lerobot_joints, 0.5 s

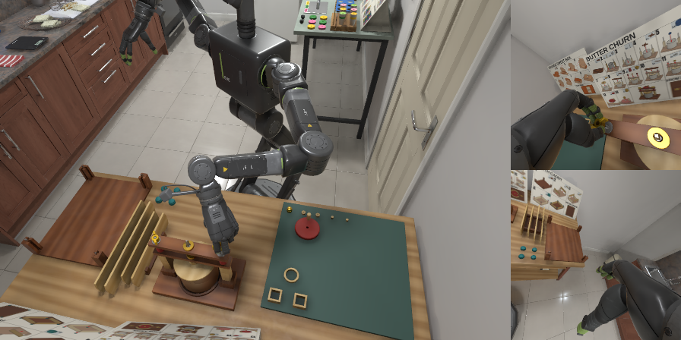R joints 40 114 -2 138 108 -73 44, 272 -317 437, 0 0 -100, 100 0 0, 96, tips 15 -12 123, 21 106 124, 4 106 125, -13 107 122, -28 104 102. L joints 82 60 -75 90 48 -103 95, 510 461 270, 0 0 -100, -31 -95 0, 11, tips 16 -33 124, 24 -58 125, 7 -60 125, -10 -43 56, -22 -42 51. Torso joints 368. Base. Camera 696 861 1042, -42 -52 -74, -74 67 -4
{"right_j1.pos": 40.0, "right_j2.pos": 114.4, "right_j3.pos": -2.0, "right_j4.pos": 137.8, "right_j5.pos": 107.6, "right_j6.pos": -72.9, "right_j7.pos": 44.2, "right_grip.pos": 100, "right_thumb_x.pos": 14.9, "right_thumb_y.pos": -12.0, "right_thumb_z.pos": 123.1, "right_index_x.pos": 21.1, "right_index_y.pos": 105.6, "right_index_z.pos": 124.2, "right_middle_x.pos": 3.9, "right_middle_y.pos": 106.3, "right_middle_z.pos": 125.3, "right_ring_x.pos": -12.5, "right_ring_y.pos": 106.7, "right_ring_z.pos": 121.6, "right_little_x.pos": -28.2, "right_little_y.pos": 104.4, "right_little_z.pos": 102.2, "left_j1.pos": 81.7, "left_j2.pos": 59.7, "left_j3.pos": -75.1, "left_j4.pos": 90.2, "left_j5.pos": 48.3, "left_j6.pos": -102.7, "left_j7.pos": 94.6, "left_grip.pos": 12, "left_thumb_x.pos": 16.0, "left_thumb_y.pos": -32.6, "left_thumb_z.pos": 124.2, "left_index_x.pos": 24.0, "left_index_y.pos": -58.4, "left_index_z.pos": 124.7, "left_middle_x.pos": 6.7, "left_middle_y.pos": -59.5, "left_middle_z.pos": 124.8, "left_ring_x.pos": -9.9, "left_ring_y.pos": -42.9, "left_ring_z.pos": 56.1, "left_little_x.pos": -21.9, "left_little_y.pos": -41.6, "left_little_z.pos": 50.7, "t1.pos": 367.8, "forward.pos": 0.0, "left.pos": 0.0, "turn_left.pos": 0.0}

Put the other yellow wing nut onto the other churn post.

{"right_j1.pos": 40.0, "right_j2.pos": 114.3, "right_j3.pos": -2.0, "right_j4.pos": 137.9, "right_j5.pos": 107.6, "right_j6.pos": -72.9, "right_j7.pos": 44.2, "right_grip.pos": 100, "right_thumb_x.pos": 14.9, "right_thumb_y.pos": -12.0, "right_thumb_z.pos": 123.1, "right_index_x.pos": 21.1, "right_index_y.pos": 105.6, "right_index_z.pos": 124.3, "right_middle_x.pos": 3.9, "right_middle_y.pos": 106.3, "right_middle_z.pos": 125.3, "right_ring_x.pos": -12.6, "right_ring_y.pos": 106.7, "right_ring_z.pos": 121.6, "right_little_x.pos": -28.2, "right_little_y.pos": 104.3, "right_little_z.pos": 102.2, "left_j1.pos": 81.5, "left_j2.pos": 60.1, "left_j3.pos": -75.1, "left_j4.pos": 90.7, "left_j5.pos": 48.3, "left_j6.pos": -102.5, "left_j7.pos": 95.0, "left_grip.pos": 0, "left_thumb_x.pos": 17.3, "left_thumb_y.pos": -48.5, "left_thumb_z.pos": 119.1, "left_index_x.pos": 22.6, "left_index_y.pos": -51.8, "left_index_z.pos": 122.2, "left_middle_x.pos": 6.0, "left_middle_y.pos": -52.4, "left_middle_z.pos": 121.8, "left_ring_x.pos": -10.0, "left_ring_y.pos": -43.1, "left_ring_z.pos": 56.1, "left_little_x.pos": -21.6, "left_little_y.pos": -41.6, "left_little_z.pos": 50.6, "t1.pos": 367.8, "forward.pos": -0.1, "left.pos": 0.1, "turn_left.pos": 0.0}
